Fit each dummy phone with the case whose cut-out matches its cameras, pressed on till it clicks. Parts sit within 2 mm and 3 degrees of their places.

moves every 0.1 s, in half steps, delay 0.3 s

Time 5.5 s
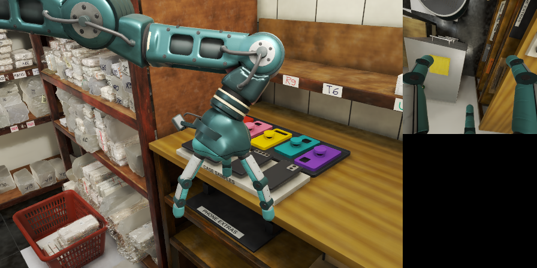C525 R506589374500600500592500540148t500416653i573542653m427542653e460515393

hold
R507502510501502497500t500506500i495497500m505497500
R517508525498506492500t500512500i490494500m510494500
R532514551499514485500t500511500i490494500m510494500
R547520577500522478500t500509500i491495500m509495500
R552520597503528474500t500506500i491495500m509495500e498542546
R551520609506530475500t500505500i491495500m509495500e492546551
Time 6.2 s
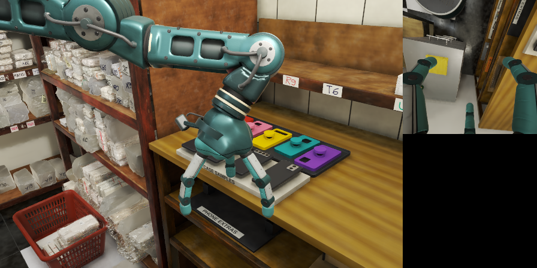C525 R509590377504600499593497537134t500425653i565538653m435538653e460516395

R543516615508532476500t500505500i491495500m509495500e493546550
R535514616512532479500t500507500i491495500m509495500
R524512617514532482500t500508500i491495500m509495500
R514510620515534486500t500508500i490494500m510494500
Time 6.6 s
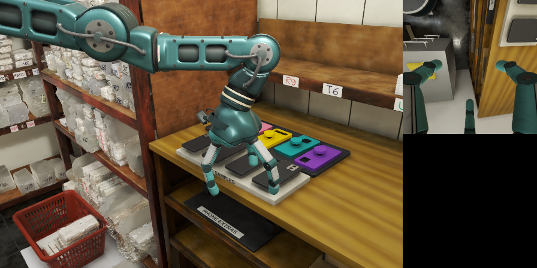C525 R519594398521598499596479517112t500433653i555532653m445532653e459522404

R504508621515534490500t500508500i490494500m510494500
R492508620517532494500t500508500i490494500m510494500
R481506621519532497500t500508500i490494500m510494500
R472504619520530504500t500508500i489494500m511494500
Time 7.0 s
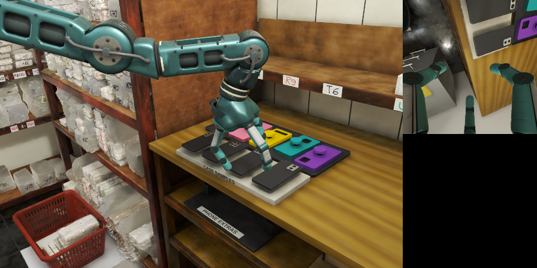C525 R524597423532595502594468491089t500442653i544525653m456525653e457530415

R463502614519528506500t500511500i495497500m505497500
R456500609518526509500t500512500i495497500m505497500
R457500588516520510500t500513500i497498500m504498500
R466498562513514509500t500503499i494496498m506496498
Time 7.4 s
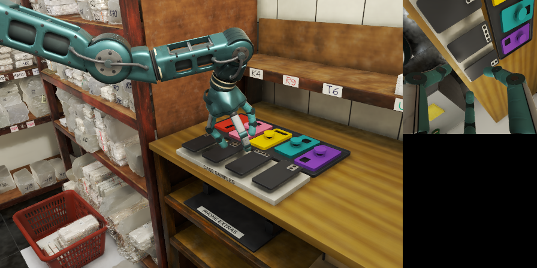C525 R519598448533594506590471467064t500452653i532518653m468518653e452538424

R480500532507508505500t500511496i484491494m516491494
R493500512t500502500i499499500m501499500
Rt500508498i494497498m506497498
Rt500499502i508504503m492504503
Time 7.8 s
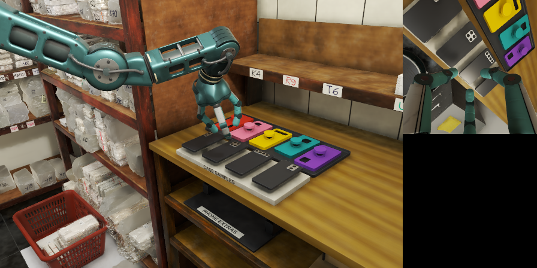C525 R512598464529595511586479453050t500464653i528516653m472516653e447543431

hold
hold
hold
B501500500
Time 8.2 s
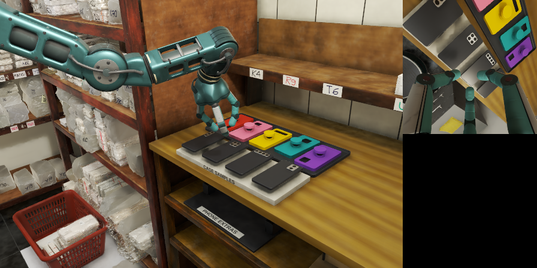C525 R511598466528595511585481452039t500470652i523513651m477513651e447544432

B507500497
B518500493
B531500487
B543499482
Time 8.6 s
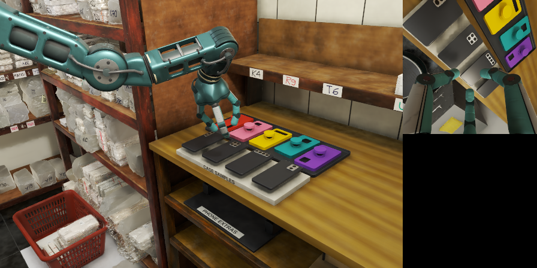C525 R511597466528595511585481452047t500468653i527516653m473516653e447544432

B552499478
R506506499 B560499476
B565499475
B568498472
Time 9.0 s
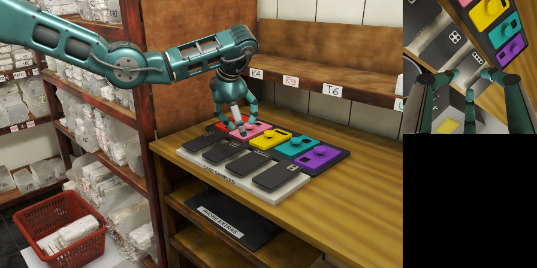C525 R526597465529595510583480448047t500468653i527516653m473516653e458544433

B567498472
B565498474
B559499477
B552499480
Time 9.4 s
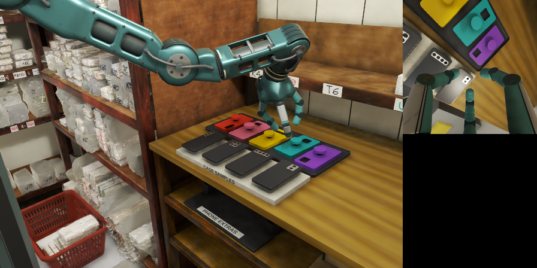C525 R556598462529595508579481442047t500468653i527516653m473516653e485544435

R496496500 B543499483
B532499487
B520500492
R496496500
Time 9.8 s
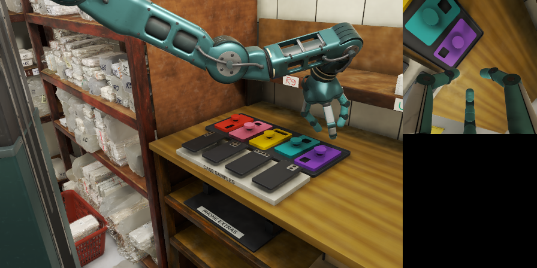C525 R580598458529595506576481438047t500468653i527516653m473516653e510544435

hold
hold
hold
hold
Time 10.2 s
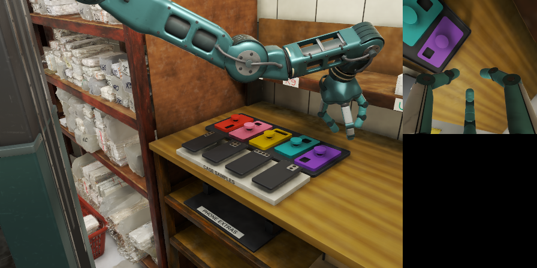C525 R590598456529596505574481435047t500468653i527516653m473516653e520544435

hold
hold
hold
R496498502
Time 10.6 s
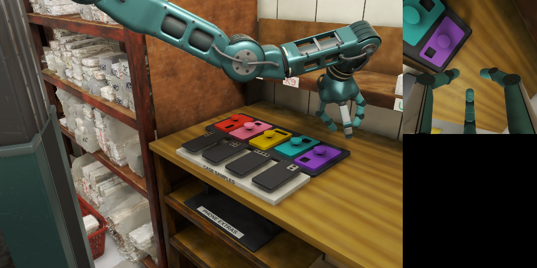C525 R589598456530595505574481435047t500468653i527516653m473516653e520544435

R494504510502500499500
R489514523
R478526542504502498500
R467532561506502495500
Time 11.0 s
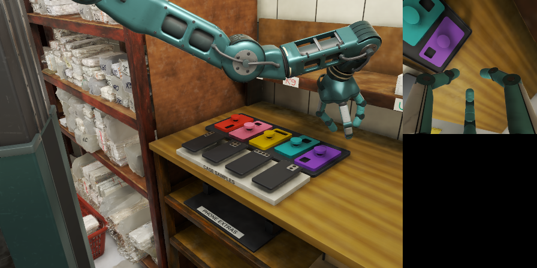C525 R589598456530595505574481435047t500468653i527516653m473516653e520544435

R462538568506502495500
R464536567506502495500
R472528552505500497500
R483520533505500497500
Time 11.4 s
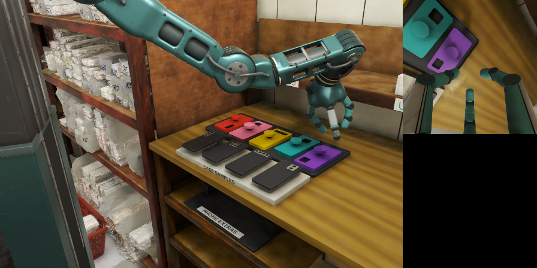C525 R584603466532594508573481434047t500468653i527516653m473516653e515550438

R492514515
R496514504
R500510500
R500508500
